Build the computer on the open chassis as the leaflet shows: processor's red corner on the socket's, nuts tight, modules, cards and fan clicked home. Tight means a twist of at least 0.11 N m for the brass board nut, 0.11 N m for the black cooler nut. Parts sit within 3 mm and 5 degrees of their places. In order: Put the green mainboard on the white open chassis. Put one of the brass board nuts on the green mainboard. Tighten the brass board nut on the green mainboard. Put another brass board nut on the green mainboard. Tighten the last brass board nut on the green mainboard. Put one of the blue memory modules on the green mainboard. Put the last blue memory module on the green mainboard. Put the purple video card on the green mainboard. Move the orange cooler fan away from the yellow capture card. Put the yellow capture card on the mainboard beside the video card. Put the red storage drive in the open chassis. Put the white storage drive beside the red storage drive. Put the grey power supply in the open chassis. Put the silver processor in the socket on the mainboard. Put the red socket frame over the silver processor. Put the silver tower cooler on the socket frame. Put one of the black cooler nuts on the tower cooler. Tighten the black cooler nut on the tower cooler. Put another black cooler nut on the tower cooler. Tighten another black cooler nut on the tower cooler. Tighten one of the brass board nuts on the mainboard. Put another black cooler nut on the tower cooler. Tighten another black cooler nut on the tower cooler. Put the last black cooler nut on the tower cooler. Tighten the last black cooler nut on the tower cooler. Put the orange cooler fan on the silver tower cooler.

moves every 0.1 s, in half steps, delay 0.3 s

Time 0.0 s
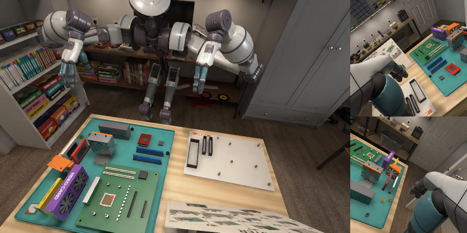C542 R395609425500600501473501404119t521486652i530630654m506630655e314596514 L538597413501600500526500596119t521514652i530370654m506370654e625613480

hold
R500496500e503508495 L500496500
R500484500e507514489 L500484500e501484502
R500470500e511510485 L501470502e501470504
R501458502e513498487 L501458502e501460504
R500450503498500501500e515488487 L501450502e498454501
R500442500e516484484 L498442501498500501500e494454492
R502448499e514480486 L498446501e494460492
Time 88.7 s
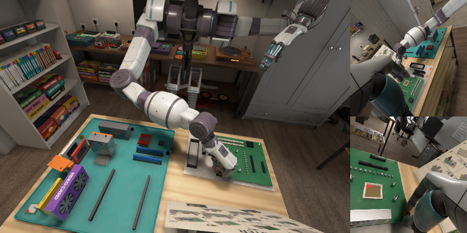C542 R564666339504600497574495433003t519542653i524574655m509556579e448614423 L624579437500600500575500567119t521512652i534373655m509371655e694564545

R505500506500522500500e501506502
R505500506500520500500
hold
hold
R500500500
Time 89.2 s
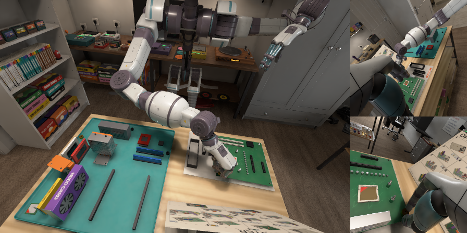C542 R563666339503600497565495424001t521543653i524574655m509556579e448615423 L624579436500600500575500567119t521512652i534373655m509371655e694564544

hold
hold
hold
hold
R500500500
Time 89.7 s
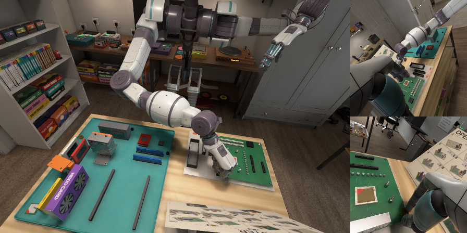C542 R562666339503600497562495422001t522543653i524573655m509556579e448615423 L624579437500600500575500567119t521512652i534373655m509371655e694564545

hold
hold
hold
R500500500
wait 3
Rt504511496i502489496
Rt501504499i500496499
Rt500499500i500501500
hold
Rt500499500i500501500
hold
Rt500497500i499502500
Rt500493500i499507500m500498503
Rt500492500i499508500m500499504
Rt499495500i499506500m500499509
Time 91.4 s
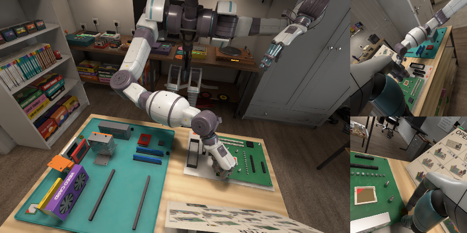C542 R562666338503600497562495422004t522541653i524575655m509556579e448615423 L624579437500600500575500567119t521512652i534373655m509371655e694564545

Ri500502500m500501506
Rm500500504
Rt500501500m500500503
R504500505500494500500m500500503
R509498508500488500500
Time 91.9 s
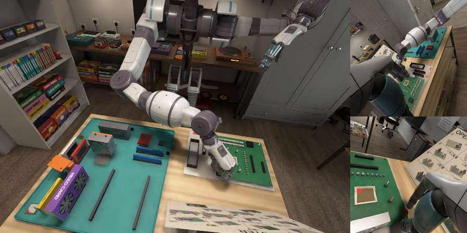C542 R562666338503600497562495422015t522534653i523582655m509555586e448615423 L624579437500600500575500567119t521512652i534373655m509371655e694564545

R507496505500478500500m500500503
R503496503500468500500
R500498500500462500500
R499500498500462500500m500500502
R500500497502462499500
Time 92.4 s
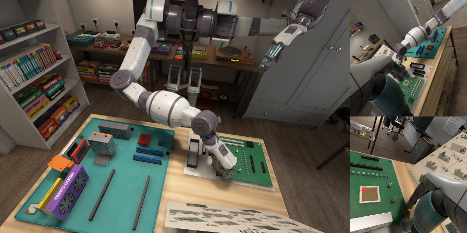C542 R564665340503600497569495428014t522534653i523582655m509555590e448614423 L624579437500600500575500567119t521512652i534373655m509371655e694564545

R499500498502462499500
R500500500502462499500
R502500499500462500500
R502500499500462500500
R500502500503462500500
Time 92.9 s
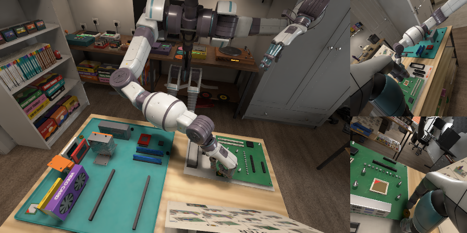C542 R563665340504600498590495457014t522534653i523582655m509555593e449611421 L624579437500600500575500567119t521512652i534373655m509371655e694564545

R500502500503462500500
R502504499500466500500
R502502499500478500500
hold
hold
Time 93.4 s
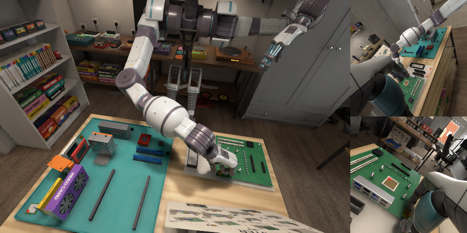C542 R564665340505600500599495491014t522534653i523582655m509555593e457610419 L624579437500600500575500567119t521512652i534373655m509371655e694564544

hold
Rt500503500i500496500
Rt500505500i501494500
hold
Rt500504500i501494500
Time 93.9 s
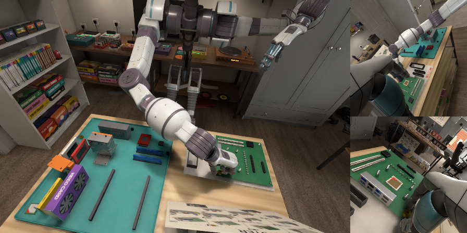C542 R564666340505600501600495501014t522534653i523582655m509555593e460610418 L624579437500600500575500567119t521512652i534373655m509371655e694564545

Rt500504500i500499500
Rt500504500
Rt500505499i501492498m500500499
Rt501510497i502485496m500499496
Rt501515494i503479493
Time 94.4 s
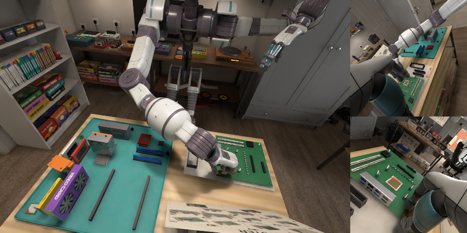C542 R564666340505600501600495501006t522539653i524577656m509555593e460610418 L624579437500600500575500567119t521512652i534373655m509371655e694564545

Rt501515495i503481494m500499496
Rt501517495i503481494m500500496
R497500500t502517495m500500496
R497500500500506500500t502515496i503483495m500500496e489494499
R497500500500518500500t502516495i503481494m500500496
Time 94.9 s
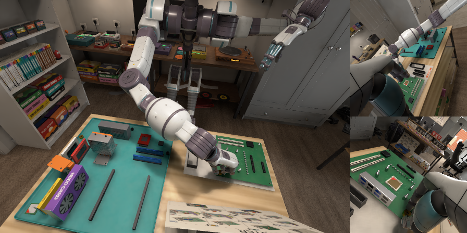C542 R564666340505600501600495501003t521541653i524575655m509554589e460610418 L624579437500600500575500567119t521512652i534373655m509371655e694564545

R497500500500526500500m500500496
R497500500500528500500m500500496
R497500500500530500500t503516495m500500497
R498500501500530500500
R498500501498528501500m500501498
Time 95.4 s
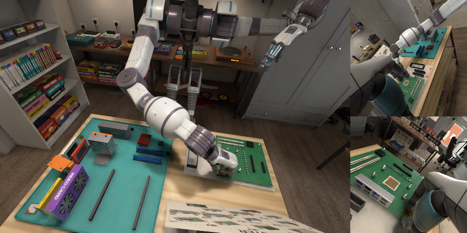C542 R564666339505600500599495490003t521542653i524576655m509554583e457610419 L624579437500600500575500567119t521512652i534373655m509371655e694564545

R498500501498528501500
R497500500500530500500
R497500500499530498500e480498504
R497500500497530500500
R497500500498530501500
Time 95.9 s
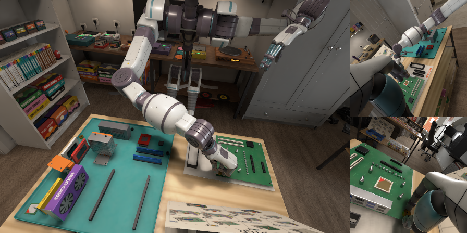C542 R564666340504600499593496464003t519542653i524575655m509555579e450611420 L624579437500600500575500567119t521512652i534373655m509371655e694564545

R497498500500530500500t507516495m500501500
R497500500500528500500
R497500500498524501500
R497498500498518501500
R501498504500512500500
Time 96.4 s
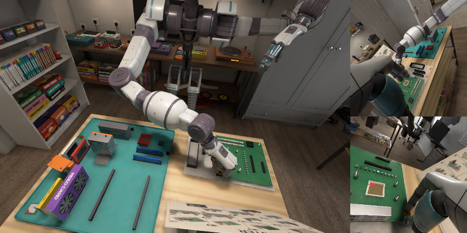C542 R564666339504600498580495440002t518542652i524574655m509555579e447611421 L624579437500600500575500567119t521512652i534373655m509371655e694564545

R502498506500510500500
R504498505500510500500
R504498505500510500500
R504498505500514500500e503500497
R504498505501520502500
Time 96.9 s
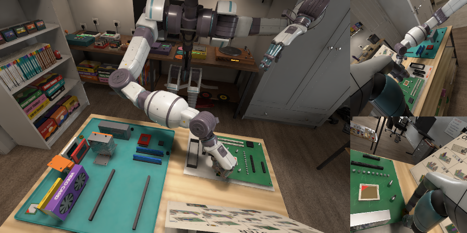C542 R563666339504600497569495428001t521543652i524573655m509556579e446613423 L624579436500600500575500567119t521512652i534373655m509371655e694564544

R504498505501526502500
R504498505500530500500
R504498505500522500500
R505498506498510501500t508514496
hold
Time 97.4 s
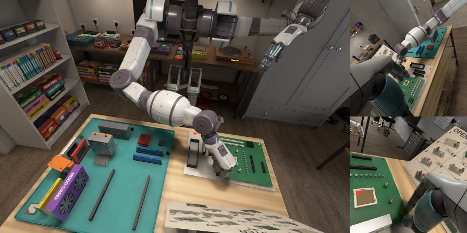C542 R563666339503600497554496416000t519544652i524573655m509556579e448615423 L624579436500600500575500567119t521512652i534373655m509371655e694564544

hold
R500500500
hold
R503498503
Rt505515496
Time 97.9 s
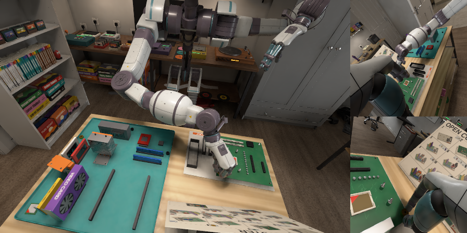C542 R562666339502600496548495412000t519544652i524573655m509556579e449616423 L624579436500600500575500567119t521512652i534373655m509371655e694564544

hold
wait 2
Rt504511496i502488496
Rt502505499i501495499
Rt500499500i500501500
hold
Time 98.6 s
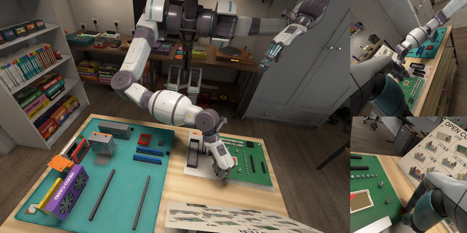C542 R561666338502600496547495412000t523546652i524570654m509556579e448616423 L624579436500600500575500567119t521512652i534373655m509371655e694564544

Rt501500500
Rt501500500i500500499
Rt502499499i500501499
Rt502494500i499505500m500500502
Rt502491500i499508500m500498505
Rt502490500i499509500m500498509
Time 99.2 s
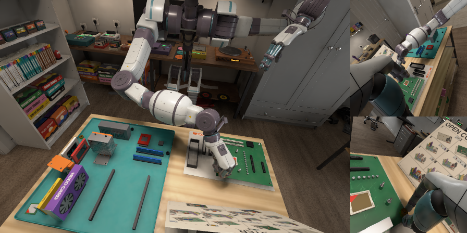C542 R562666339502600496547495412002t521543653i524574655m509556579e449616423 L624579437500600500575500567119t521512652i534373655m509371655e694564545

Rt500495500i499504500m500499505
Rt499499500
Rm499500503
R501500502500496500500i500499500
R504498502500490500500
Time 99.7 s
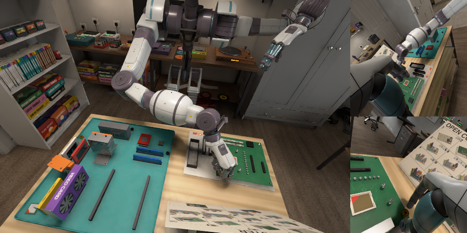C542 R563666339502600496548495412015t522533653i523583655m509554586e449616423 L624579437500600500575500567119t521512652i534373655m509371655e694564545

R504496502m500500503
hold
Rm500500503
Rm500501502
hold
hold
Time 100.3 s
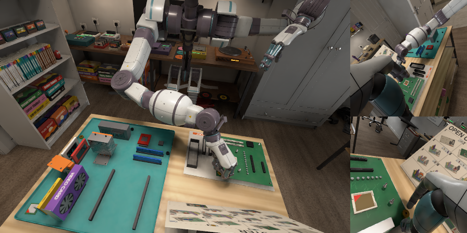C542 R563665339502600496552495414014t522533653i523582655m508554592e449615423 L624579437500600500575500567119t521512652i534373655m509371655e694564545

hold
R501502502
hold
R501500502
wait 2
R500498500500484500500
R500498500503470500500
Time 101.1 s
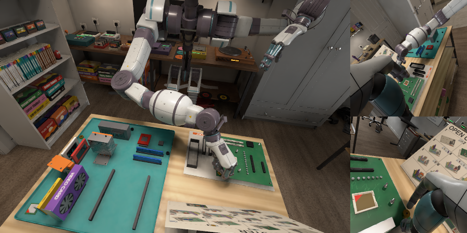C542 R563665340502600496551495414014t522533653i523582655m508554593e449616423 L624579437500600500575500567119t521512652i534373655m509371655e694564544

R499498498503464500500
R502500499500464500500
R500500497500464500500
R500500500502464499500e498480491
R499498498502464499500
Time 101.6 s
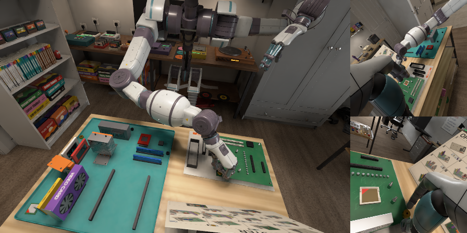C542 R564665340502600497568496427014t522533653i523582655m508555593e448613422 L624579437500600500575500567119t521512652i534373655m509371655e694564545

R499498498502464499500
R502500499502464499500
R502500499502464499500
R503500500502464499500
R500500500500466500500
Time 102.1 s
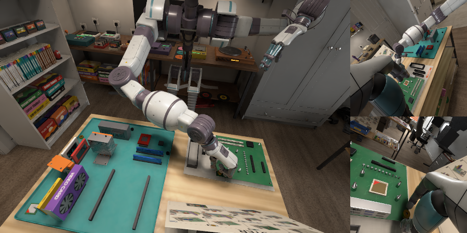C542 R564665340503600498589496454014t522533653i523582655m508555593e448609420 L624579437500600500575500567119t521512652i534373655m509371655e694564545

R500502500500466500500
R502500499502464499500
R502502499502464499500
R502502499500466500500
R500502500500466500500e541484487
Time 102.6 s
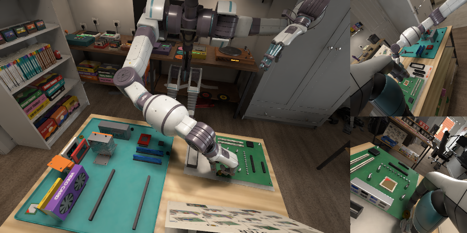C542 R564665340505600500599495489014t522533653i523582655m508555593e456609418 L624579437500600500575500567119t521512652i534373655m509371655e694564545

R501502502500466500500
R500502500501480502500
R503502500501494502500
hold
hold
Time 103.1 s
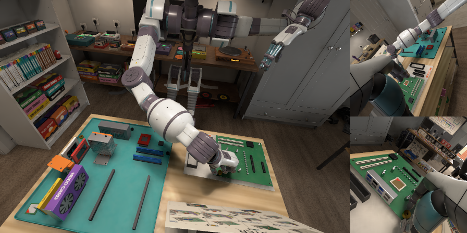C542 R565666340506600501598494517014t522533653i523582655m508555593e464606416 L624579437500600500575500567119t521512652i534373655m509371655e694564544

R497498500500500500500i500499500
Rt500504500i501496500
R500500500
Ri501496500
Rt500503500i500496500
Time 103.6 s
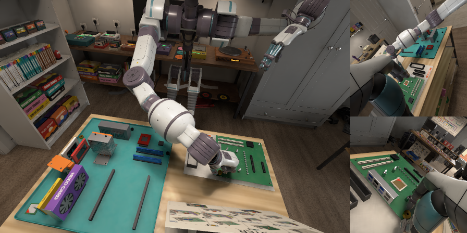C542 R564665340505600502598494518014t522534653i523582655m508555593e466606416 L624579437500600500575500567119t521512652i534373655m509371655e694564545

Rt500503500i500496500
Ri500496500
Rt499498500i500496500
Rt500504499i500496499
Rt501510498i502491497m500500496
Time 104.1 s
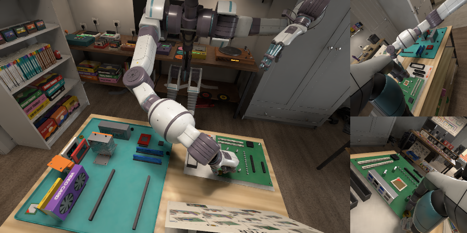C542 R564666340505600502598494518007t522538653i524576655m508555593e466606416 L624579437500600500575500567119t521512652i534373655m509371655e694564545

Rt501513497i502489496
Ri502489496
R500500500500502500500t501512497i502488496m500500496
R500500500500510500500i502487496m500500496
R500500500500518500500t502513496m500500496
R499500498500520500500m500500496
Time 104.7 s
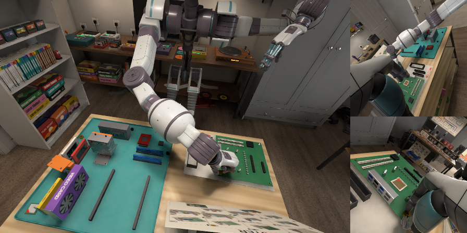C542 R564666340505600502598494518004t521540653i524573654m509555589e466606416 L624579437500600500575500567119t521512652i534373655m509371655e694564545

R499500498500522500500t503514496m500500496
R500500500500522500500i502486495m500500496
R500500500500522500500m500500496
R500500500499516498500
R499500498499510498500
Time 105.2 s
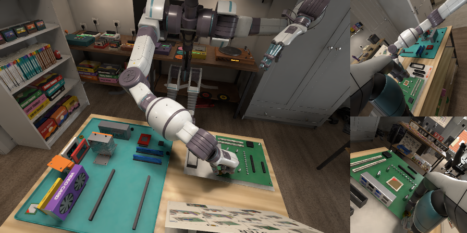C542 R564666340505600501600495499004t520540653i525573655m509555582e460608417 L624579437500600500575500567119t521512652i534373655m509371655e694564545

R499500498500508500500e487496500
R499500498500508500500
R499500498500508500500t506515496i501487496m500501500
R499500498500508500500
R499500498500514500500
